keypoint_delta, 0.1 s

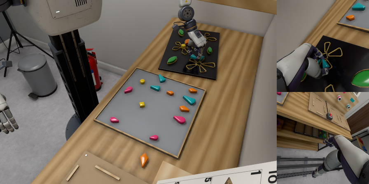R -509 639 476, 0 100 0, 60 0 -80, 96, tips 15 -12 123, 21 106 124, 4 106 125, -13 107 122, -28 104 102. L 290 674 902, 0 100 1, -69 -1 72, 18, tips 15 -24 124, 15 -68 125, 7 -45 63, -10 -43 56, -22 -42 51. Base. Camera 724, -1 73 69, 100 2 0

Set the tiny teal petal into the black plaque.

R500500500 L501510498510500489490500511t501492499i502508498m500500500r500500500l500500500 B500500500
